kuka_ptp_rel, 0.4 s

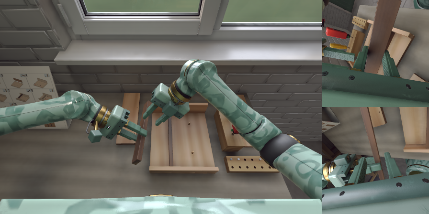R joints 41 16 -46 107 103 -109 -74, 373 28 232, -16 60 -78, -19 -80 -57, 40. L joints 58 53 -84 115 123 -50 -127, 325 70 199, -19 -80 -58, -16 60 -78, 31. Torso joints 396. Base. Head 0 55. Camera 119 0 662, 57 0 -82, 0 -100 0

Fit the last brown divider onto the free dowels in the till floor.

R: PTP_REL {A1 -2.64, A2 -3.56, A3 -1.75, A4 -4.17, A5 -5.70, A6 2.54, A7 -3.71}
L: PTP_REL {A1 0.02, A2 -0.01, A3 -0.02, A4 0.03, A5 -0.06, A6 0.02, A7 0.06}
L: GRIP(0.2)
